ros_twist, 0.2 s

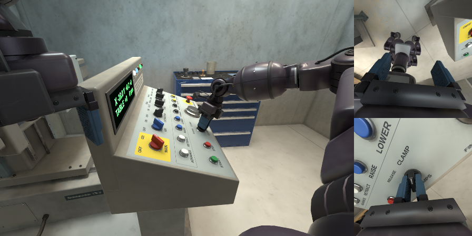R 527 -583 950, 24 24 -94, 3 -97 -24, 15. L 452 -77 1160, 0 0 -100, 0 -100 0, 94. Camera 248 -70 1273, 57 -68 -45, -77 -64 0

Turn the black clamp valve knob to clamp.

right_twist: {linear: {x: 0.000, y: 0.000, z: 0.000}, angular: {x: 0.00, y: 0.00, z: 0.00}}
right_gripper: {position: 0.034}
left_twist: {linear: {x: 0.000, y: 0.000, z: 0.000}, angular: {x: 0.00, y: 0.00, z: 0.00}}
left_gripper: {position: 0.094}
